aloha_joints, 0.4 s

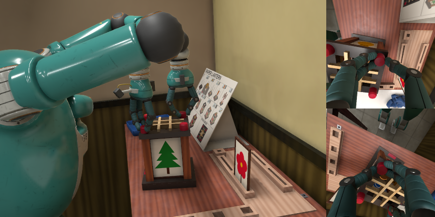R joints 110 51 -80 123 104 -81 -15, 330 -53 207, -1 0 -100, -34 94 1, 15, tips 0 -15 144, 12 15 146, -12 18 146. L joints 119 41 -97 88 -67 76 59, 480 33 206, 0 0 -100, 99 -14 0, 15, tips 0 16 145, 12 -16 146, -12 -16 146. Torso joints 471. Base. Camera 193 -922 506, 22 94 -27, 97 -25 -9
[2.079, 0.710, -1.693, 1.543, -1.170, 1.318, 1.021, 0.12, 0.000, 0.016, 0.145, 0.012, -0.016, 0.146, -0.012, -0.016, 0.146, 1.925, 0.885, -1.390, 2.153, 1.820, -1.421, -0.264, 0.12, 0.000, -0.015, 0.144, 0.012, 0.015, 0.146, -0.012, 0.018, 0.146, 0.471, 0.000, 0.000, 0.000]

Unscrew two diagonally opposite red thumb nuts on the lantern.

[2.169, 0.703, -1.818, 1.557, -1.078, 1.234, 1.902, 0.13, 0.000, 0.018, 0.145, 0.012, -0.017, 0.146, -0.012, -0.017, 0.146, 1.870, 0.870, -1.320, 2.144, 1.799, -1.479, -1.174, 0.13, 0.000, -0.017, 0.144, 0.012, 0.017, 0.146, -0.012, 0.019, 0.146, 0.470, 0.000, 0.000, 0.000]
